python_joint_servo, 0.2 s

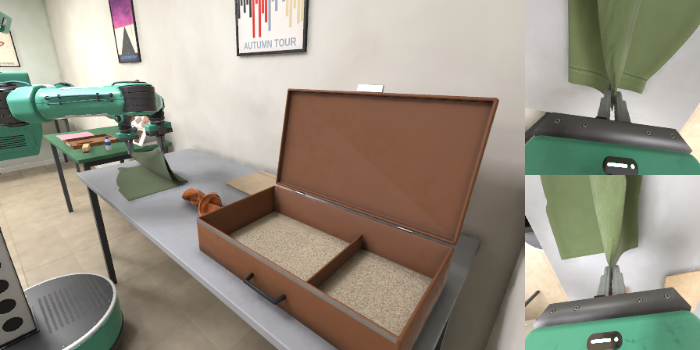R joints 94 46 -100 108 -92 81 -29, 569 -211 1002, 5 0 -100, 100 1 5, 4. L joints 89 44 -109 103 -98 69 -30, 580 226 901, 5 0 -100, -100 0 -5, 8. Torso joints 688. Base. Camera -18 -1463 1345, 66 66 -35, 70 -71 -1
right.servo_j([1.635, 0.800, -1.746, 1.879, -1.611, 1.410, -0.500])
right.gripper.move(0.004)
left.servo_j([1.554, 0.773, -1.909, 1.789, -1.712, 1.205, -0.523])
left.gripper.move(0.008)
torso.move(0.688)
base.move(0.000, 0.000, 0.000)

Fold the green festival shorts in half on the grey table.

right.servo_j([1.613, 0.837, -1.768, 1.982, -1.717, 1.367, -0.416])
right.gripper.move(0.000)
left.servo_j([1.549, 0.796, -1.921, 1.847, -1.806, 1.169, -0.458])
left.gripper.move(0.004)
